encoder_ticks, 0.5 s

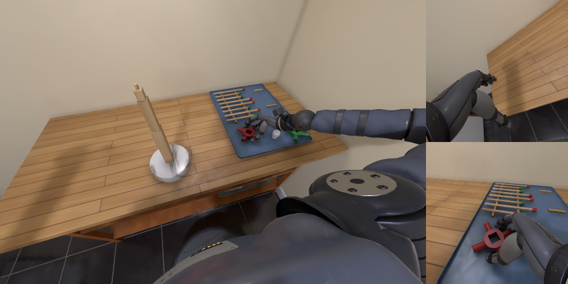R joints 43 98 -72 119 71 -13 60, 446 -368 24, 15 55 -82, 96 -27 0, 66, tips 15 6 124, 23 87 126, 6 87 126, -10 40 66, -21 39 60. L joints 74 106 -50 127 93 -74 26, 380 419 234, 0 0 -100, -100 0 0, 96, tips 15 12 123, 21 -106 124, 4 -106 125, -13 -107 122, -28 -104 102. Torso joints 600. Base. Camera 119 -32 505, 56 -26 -78, -42 -91 0
2536,3161,1226,3401,2861,1902,2729,66,15,6,124,23,87,126,6,87,126,-10,40,66,-21,39,60,2893,3249,1481,3497,3107,1212,2345,96,15,12,123,21,-106,124,4,-106,125,-13,-107,122,-28,-104,102,600,0,0,2048

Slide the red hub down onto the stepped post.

2536,3160,1224,3400,2857,1903,2732,45,17,19,124,21,78,126,4,80,125,-10,40,66,-21,39,60,2893,3248,1482,3497,3106,1211,2346,96,15,12,123,21,-106,124,4,-106,125,-13,-107,122,-28,-104,102,600,0,0,2048
